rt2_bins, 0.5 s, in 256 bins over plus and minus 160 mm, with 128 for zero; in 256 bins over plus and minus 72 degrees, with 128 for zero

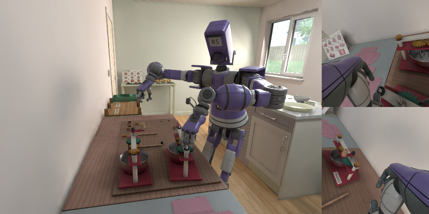R 533 -218 274, 0 0 -100, 100 0 0, 19, tips 17 23 106, 17 70 108, 6 44 74, -10 40 66. L 614 199 183, 1 -7 -100, -97 -24 1, 19, tips 16 -23 107, 17 -71 108, 6 -44 74, -10 -40 66. Base. Camera 1139 632 542, -63 -73 -28, -75 66 0

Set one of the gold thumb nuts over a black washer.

0 128 128 128 128 128 128 203 128 128 128 128 128 128 128 128 128 128 128 128 104 136 178 131 128 119 204 128 128 128 128 128 128 128 128 128 128 128 128 128 128 128
